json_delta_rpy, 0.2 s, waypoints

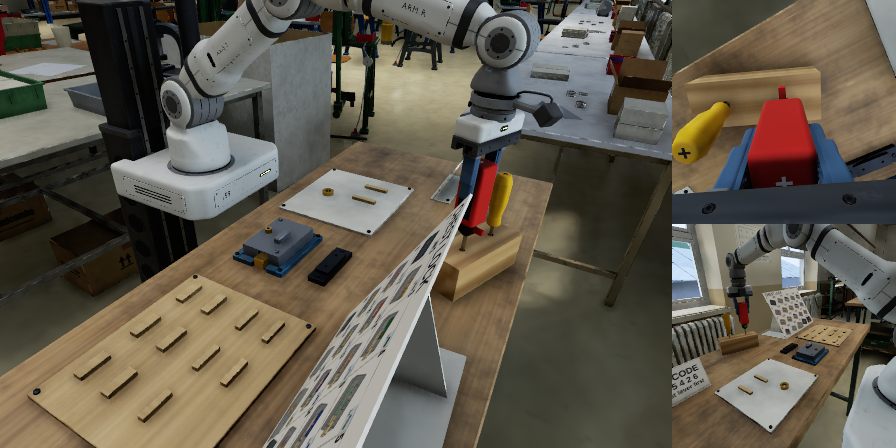R 745 -66 184, 0 0 -100, -39 -92 0, 42. Base. Camera 843 -729 490, -40 75 -52, 87 48 2

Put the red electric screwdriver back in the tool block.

{"arm": {"position": {"x": -0.4, "y": 0.4, "z": -9.1}, "rotation": {"roll": 0.0, "pitch": -0.4, "yaw": 0.0}, "grip": 0.27}}
